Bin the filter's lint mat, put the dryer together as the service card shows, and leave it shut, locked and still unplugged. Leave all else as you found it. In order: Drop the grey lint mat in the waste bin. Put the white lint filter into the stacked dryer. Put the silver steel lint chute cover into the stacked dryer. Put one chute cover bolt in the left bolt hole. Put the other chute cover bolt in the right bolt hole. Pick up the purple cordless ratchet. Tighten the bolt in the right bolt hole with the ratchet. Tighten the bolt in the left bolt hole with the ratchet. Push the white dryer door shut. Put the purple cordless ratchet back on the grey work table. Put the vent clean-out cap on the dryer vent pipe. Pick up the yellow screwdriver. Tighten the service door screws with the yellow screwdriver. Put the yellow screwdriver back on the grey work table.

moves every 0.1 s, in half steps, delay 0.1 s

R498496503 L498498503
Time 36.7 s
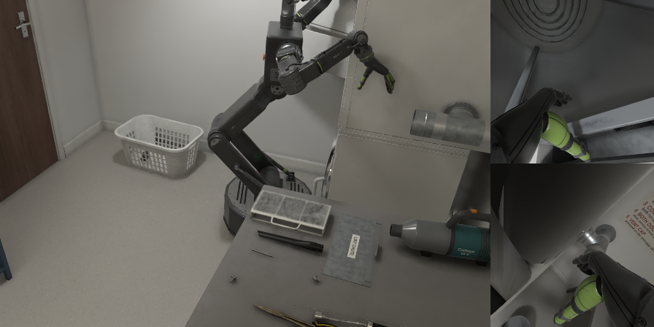C531 R639662687501600500600499493096t515488623i521606624m504606625r487607622l472604602e552649662 L670650779499600500400499508096t515512623i521394624m504394625r487393622l472396602e617597853

hold
Re494490501
Re484480502
Re481470504
Re481462507
R490496489e470464509 L497486501
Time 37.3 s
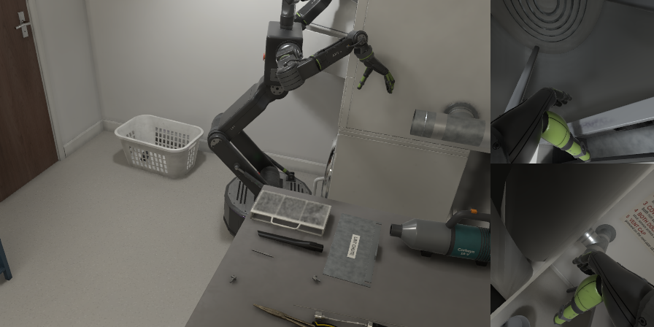C531 R638662687501600500600499493096t515488623i521606624m504606625r487607622l472604602e548642663 L670649779499600500400499508096t515512623i521394624m504394625r487393622l472396602e617597853

R476492470e456478510 L497470501
R459486457 L497456498
R447484454500504500500 L494450498
R431480463500510500500 L488448497
R414476485500520500500 L479448496
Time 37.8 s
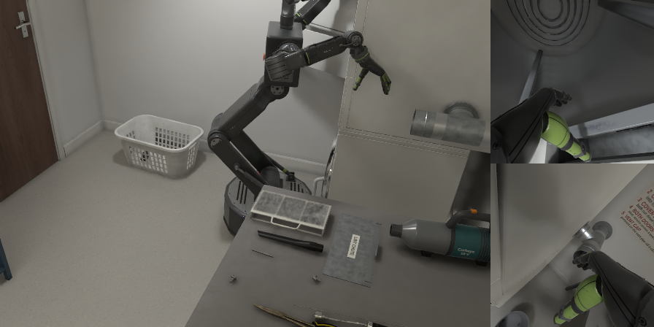C531 R629660677501600501600499490096t515488623i521606624m504606625r487607622l472604602e531634668 L670640778499600500400499507096t515512623i521394624m504394625r487393622l472396602e615595852

R402472504497526501500 L457458493
R396472514499530502500 L433474490e467474496
R395474518500532500500 L419488489e463470498
R395474518500532500500e417514558 L416494486e465474499
R398472518501530503500e436544537 L416496491e466478502
